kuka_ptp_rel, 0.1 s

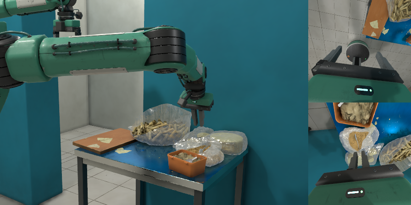R joints 105 65 -119 85 -87 53 13, 683 -504 901, 38 5 -92, -12 99 1, 13. L joints 113 23 -91 90 -69 98 -112, 575 56 1147, 0 0 -100, 0 -100 0, 110. Torso joints 592. Camera -469 -1044 1237, 82 53 -20, 54 -84 2

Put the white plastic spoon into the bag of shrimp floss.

R: PTP_REL {A1 1.12, A2 1.04, A3 0.35, A4 1.64, A5 -0.52, A6 1.36, A7 0.67}
